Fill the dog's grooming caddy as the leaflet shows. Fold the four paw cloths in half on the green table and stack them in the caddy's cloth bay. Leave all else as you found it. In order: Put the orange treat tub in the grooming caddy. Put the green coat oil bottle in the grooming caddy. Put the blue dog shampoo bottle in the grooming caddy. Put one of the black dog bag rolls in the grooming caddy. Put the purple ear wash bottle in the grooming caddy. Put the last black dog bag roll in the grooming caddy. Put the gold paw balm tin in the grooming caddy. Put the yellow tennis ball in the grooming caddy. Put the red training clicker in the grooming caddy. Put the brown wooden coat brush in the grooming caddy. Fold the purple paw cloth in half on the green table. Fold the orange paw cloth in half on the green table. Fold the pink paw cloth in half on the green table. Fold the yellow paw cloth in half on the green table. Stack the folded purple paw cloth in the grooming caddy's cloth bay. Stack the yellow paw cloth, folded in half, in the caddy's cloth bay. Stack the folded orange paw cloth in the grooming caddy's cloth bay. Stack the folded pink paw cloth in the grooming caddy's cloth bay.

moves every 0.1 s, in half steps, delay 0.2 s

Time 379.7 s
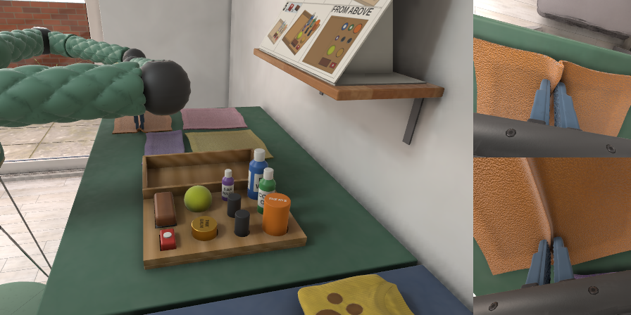C526 R415614535500600500597500526006e463543419 L404614578500600500597500526007e288550625

hold
hold
hold
L502504499
hold
L502502499
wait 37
R502498499 L500500500
R502494499 L499494498
R501486497 L499486498
R498474497500500500490 L499474498
R495460496 L496462498500500500490
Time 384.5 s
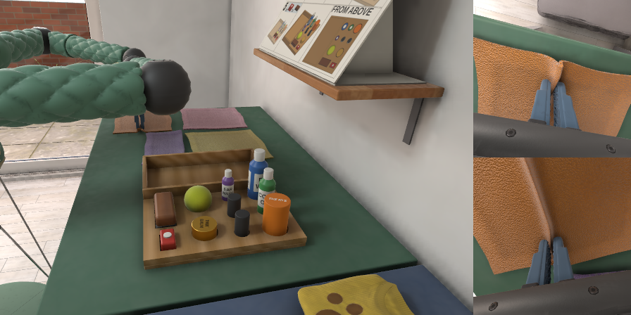C526 R416613535500600500597500526006e463543419 L404613578500600500597500526006e288550625

R492452495 L492454495
R494450494 L492450495
R495450496 L495450496
R495452496 L496450498
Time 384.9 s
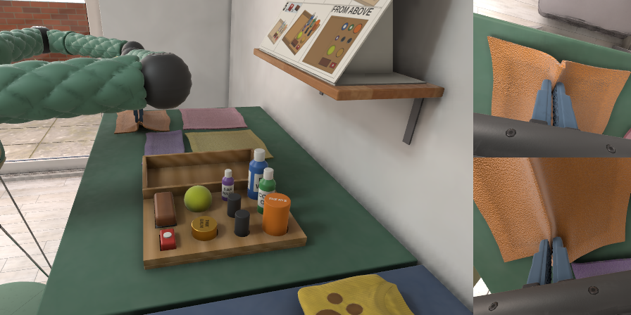C526 R415604535500600501597500526005e463538418 L403604577500600500597500526005e287548625

R493452497 L496450498
R493452497 L495452496
R495452496 L493452497
R495452496 L493450497
